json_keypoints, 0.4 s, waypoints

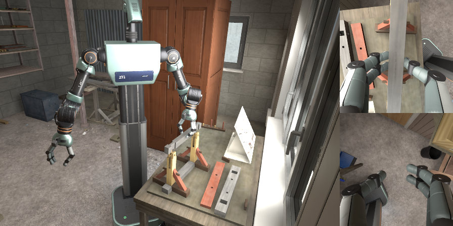R 465 -411 278, 15 -26 -95, -30 -93 21, 38, tips 0 -28 145, 12 27 147, -12 27 146. L 394 241 303, 19 -24 -95, -77 -64 0, 20, tips 0 19 144, 12 -19 146, -12 -19 146. Base. Camera 1425 -163 915, -88 26 -40, 28 96 3
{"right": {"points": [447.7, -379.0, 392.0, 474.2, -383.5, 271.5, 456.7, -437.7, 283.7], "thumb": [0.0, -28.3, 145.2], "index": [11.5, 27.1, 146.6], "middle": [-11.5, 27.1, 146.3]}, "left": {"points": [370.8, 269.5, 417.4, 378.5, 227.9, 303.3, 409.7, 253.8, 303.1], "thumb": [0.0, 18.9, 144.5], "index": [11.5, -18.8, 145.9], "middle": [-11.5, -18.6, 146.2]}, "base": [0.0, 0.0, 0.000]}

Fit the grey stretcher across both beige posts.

{"right": {"points": [447.6, -378.9, 392.0, 474.3, -383.2, 271.5, 456.5, -438.1, 283.9], "thumb": [0.0, -28.9, 145.1], "index": [11.5, 28.0, 146.5], "middle": [-11.5, 27.7, 146.2]}, "left": {"points": [370.3, 270.9, 411.9, 384.5, 234.4, 297.7, 404.3, 250.8, 297.8], "thumb": [0.0, -9.2, 130.5], "index": [11.5, 5.1, 135.9], "middle": [-11.5, 6.3, 135.2]}}
